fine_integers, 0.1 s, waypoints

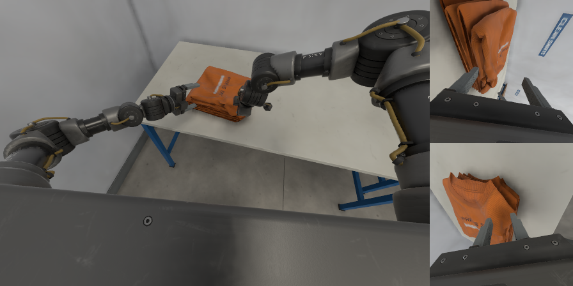R 619 -63 124, 53 11 -84, -85 2 -53, 39. L 641 144 150, 73 -61 -31, 23 -20 95, 95. Base. Head 5 60. Camera 117 6 642, 50 4 -87, 9 -100 0
61865,-6331,12386,-18796,18487,-4262,3909,64097,14377,15021,17518,8097,5912,9498,0,0,0,878,10462

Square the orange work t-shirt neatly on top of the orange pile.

62119,-6448,12125,-19648,17803,-4086,3909,64122,14341,15010,17484,8125,5889,9497,-75,0,5,866,10461
